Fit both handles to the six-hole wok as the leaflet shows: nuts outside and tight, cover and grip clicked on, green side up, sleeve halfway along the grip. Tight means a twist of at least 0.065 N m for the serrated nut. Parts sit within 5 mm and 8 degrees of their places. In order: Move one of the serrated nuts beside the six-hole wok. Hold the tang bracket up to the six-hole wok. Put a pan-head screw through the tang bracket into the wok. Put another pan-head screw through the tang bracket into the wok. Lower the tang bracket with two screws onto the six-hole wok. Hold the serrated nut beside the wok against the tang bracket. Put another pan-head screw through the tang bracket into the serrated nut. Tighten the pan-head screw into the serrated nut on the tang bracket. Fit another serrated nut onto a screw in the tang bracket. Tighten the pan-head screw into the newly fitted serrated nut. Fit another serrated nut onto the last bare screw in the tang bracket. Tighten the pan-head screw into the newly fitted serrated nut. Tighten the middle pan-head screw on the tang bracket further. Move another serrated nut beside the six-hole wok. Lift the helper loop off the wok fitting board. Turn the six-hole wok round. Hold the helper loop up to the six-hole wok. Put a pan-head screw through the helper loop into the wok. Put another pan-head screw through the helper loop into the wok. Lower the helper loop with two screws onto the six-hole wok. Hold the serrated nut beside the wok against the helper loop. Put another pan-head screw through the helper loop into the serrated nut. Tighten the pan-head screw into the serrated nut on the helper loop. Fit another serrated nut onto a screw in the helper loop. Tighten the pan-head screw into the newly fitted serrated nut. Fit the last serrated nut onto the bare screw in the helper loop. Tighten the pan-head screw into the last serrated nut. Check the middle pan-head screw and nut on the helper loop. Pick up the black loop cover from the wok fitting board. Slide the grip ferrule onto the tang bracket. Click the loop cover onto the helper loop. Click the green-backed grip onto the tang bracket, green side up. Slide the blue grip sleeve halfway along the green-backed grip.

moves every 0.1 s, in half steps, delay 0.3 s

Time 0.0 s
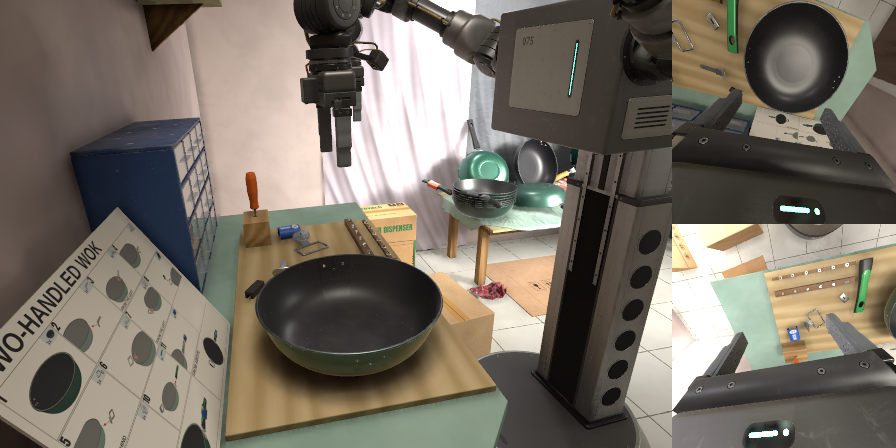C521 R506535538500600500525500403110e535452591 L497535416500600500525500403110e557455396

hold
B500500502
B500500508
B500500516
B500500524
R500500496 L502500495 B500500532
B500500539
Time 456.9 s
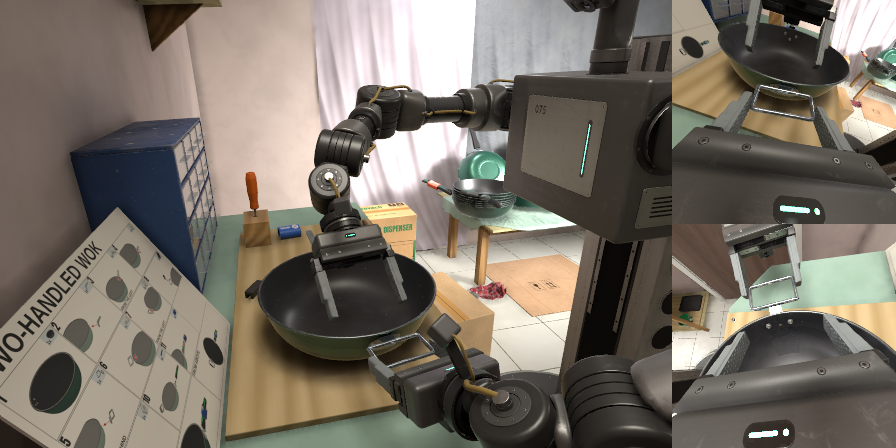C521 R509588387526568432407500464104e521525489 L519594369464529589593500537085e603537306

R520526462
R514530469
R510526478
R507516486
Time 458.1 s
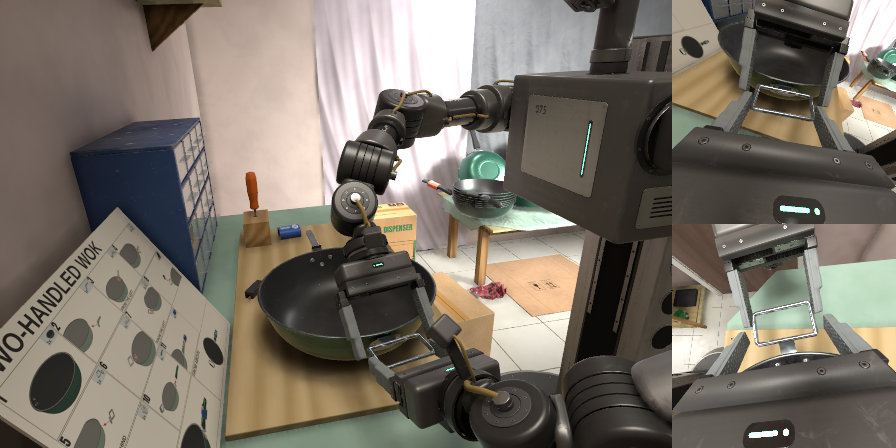C521 R518594372525574438407500463104e529528473 L519594369464529589593500537085e603537306

R500500500500500500460
R501500502500500500460
R501500502500500500490
R500500500500500500490
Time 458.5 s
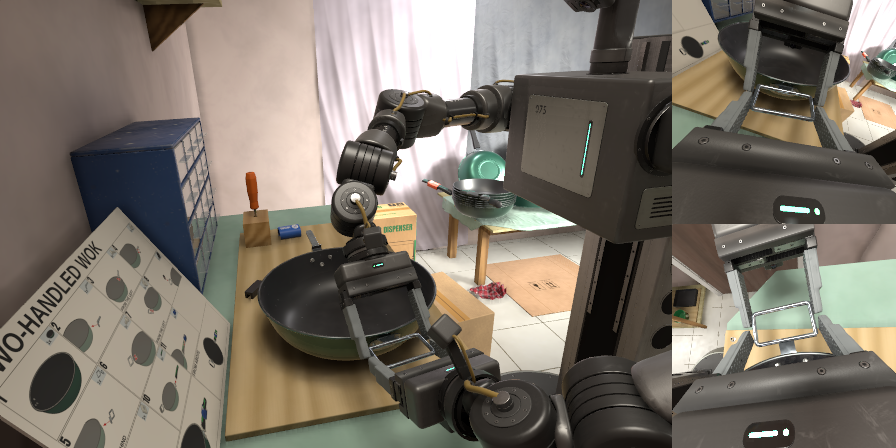C521 R518594372525574438407500463085e530528473 L519594369464529589593500537085e603537306

R500500500500500500490
hold
hold
hold
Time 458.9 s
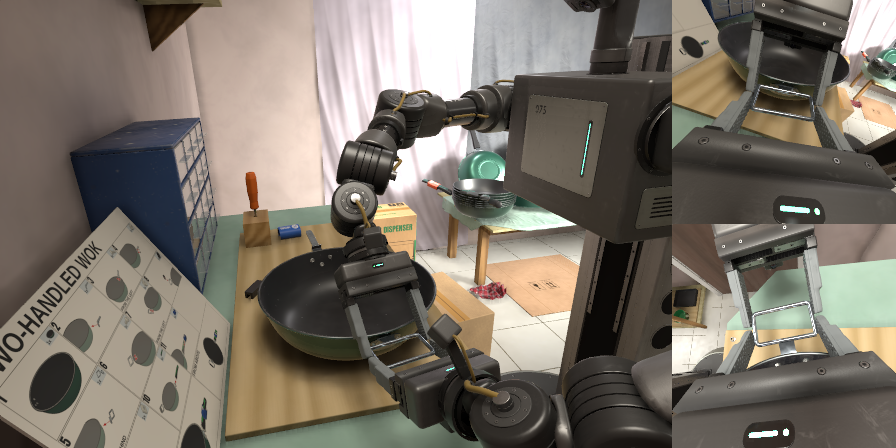C521 R518594372525574438407500463085e530528473 L519594369464529589593500537085e603537306

hold
L500498500502502499513
hold
L500500500500500500500
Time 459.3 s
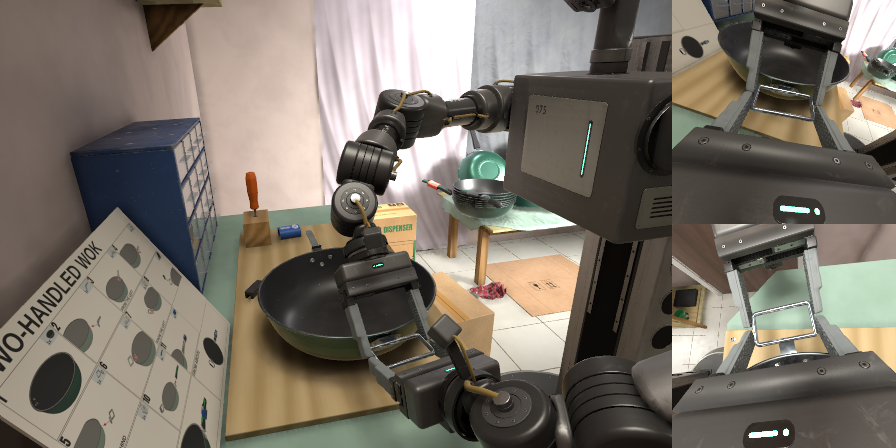C521 R518594372525574438407500463085e530528473 L519594369464529589593500537085e603537306

hold
L501500497
L508494483
L516486464
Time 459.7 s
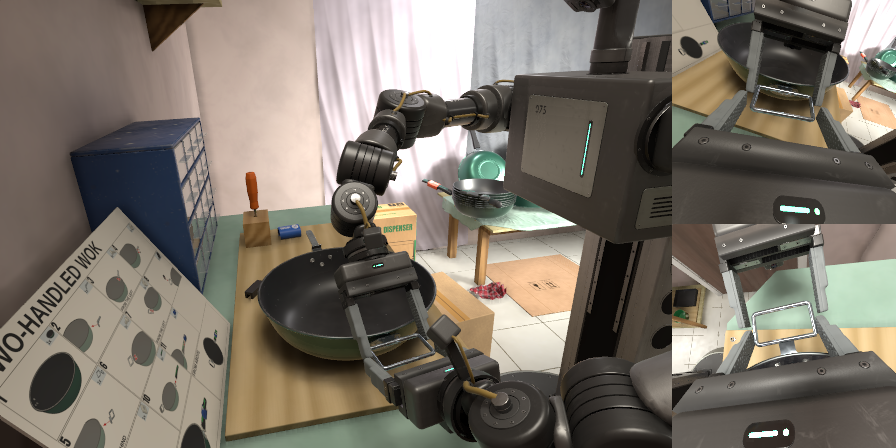C521 R518594372525574438407500463085e530528473 L519594369465529589593500537098e603537307

L520482453
L518484454
L513490470
hold
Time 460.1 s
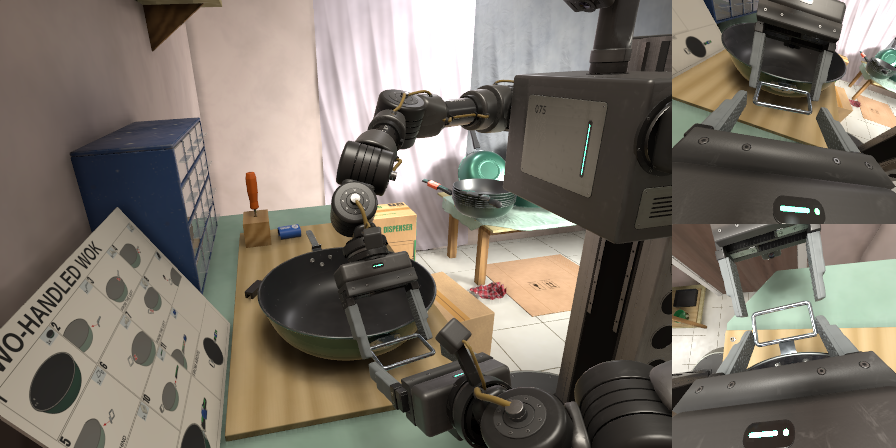C521 R518594372525574438407500463085e530528473 L520593365465529589593500537098e605537306

hold
hold
hold
L501500502498500501460
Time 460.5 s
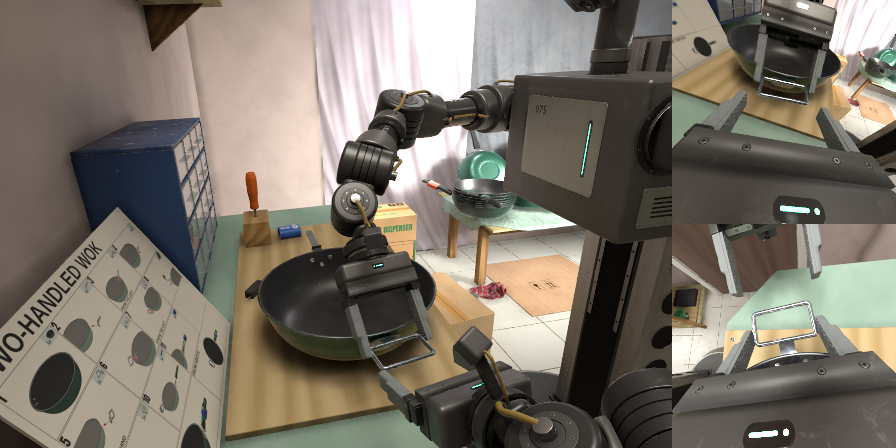C521 R518594372525574438407500463085e530528473 L523591359465529589593500537098e609535304

L512502503486498504460
L526502503472496506460
R501498502 L535502504463496506460e548468489
L537502503460498505460e549480491
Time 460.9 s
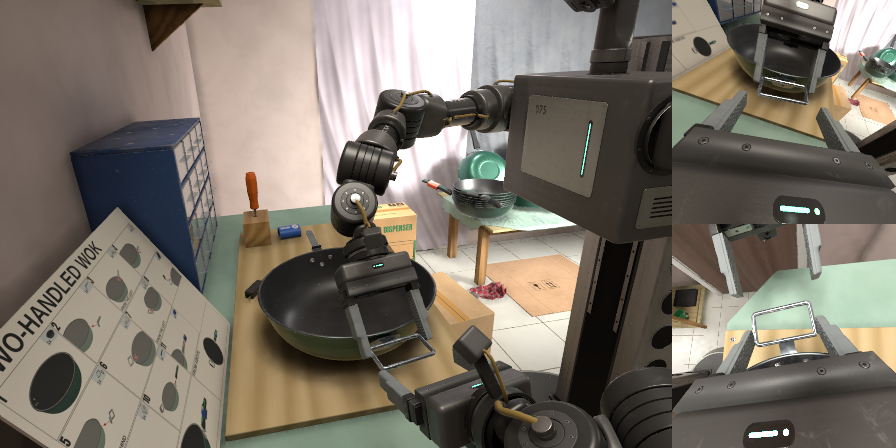C521 R518594372525574438407500463085e530528473 L523591359465530589593500537094e609535304

L537504503460500505462
L537504503460500505500
L535504504460502505500
L535502504460502503500
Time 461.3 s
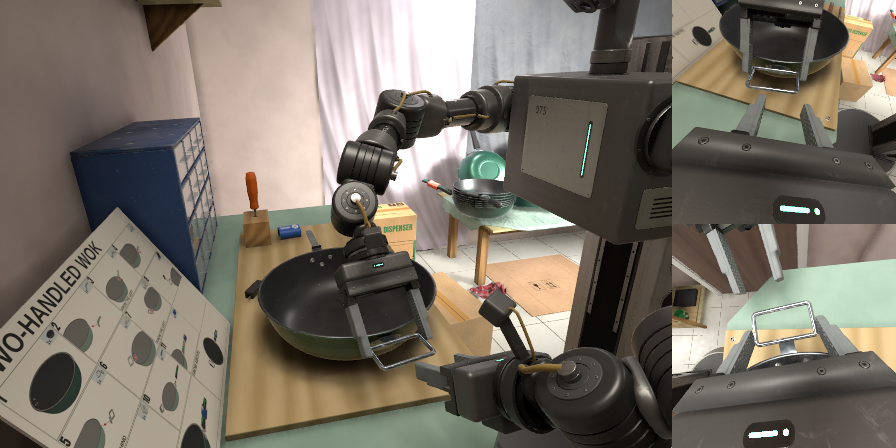C521 R518594372525574438407500463085e530528473 L530592359460549578592514537042e618530303

L535502504460502503500
L532502503461502501500
L530504504461504501500
L528506507462506498500
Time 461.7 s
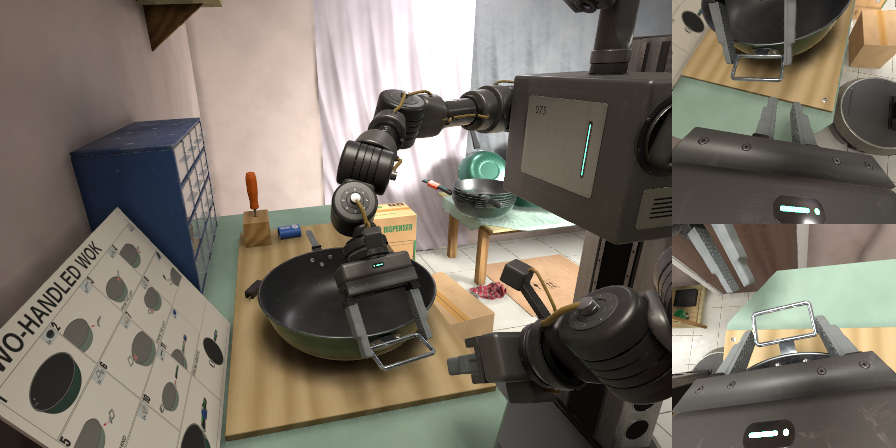C521 R518594372525574438407500463085e530528473 L537592360459567562591528531020e625527302

L524508509462506498500
L521506512462506498500
L518506511461506496500
L517508514464508493500e431454517
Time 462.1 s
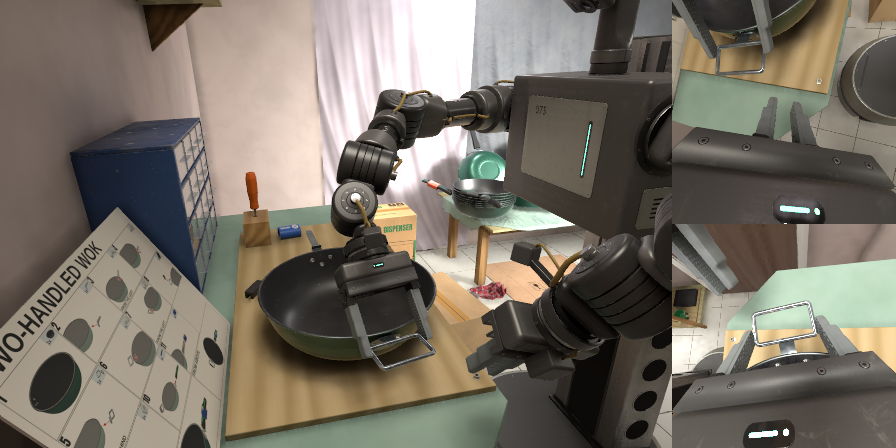C521 R518594372525574438407500463085e530528473 L543593360459579545591535521020e625524302

L513510514465510487500e413444527
L512510516468510484500
L508510518467510482500
L507510519467510482500
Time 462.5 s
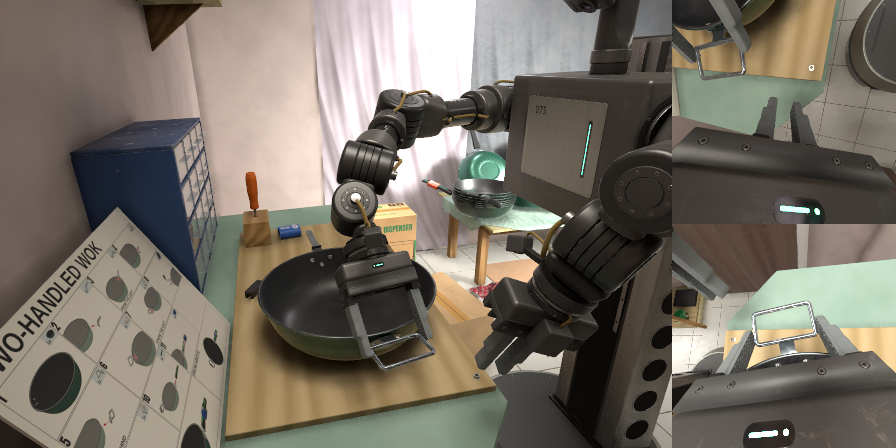C521 R518594372525574438407500463085e530528473 L547595363464590522593536505020e615518304

L503510516471506485500
L502508514475504489500
L501508513479504492500
L501506513480504494500
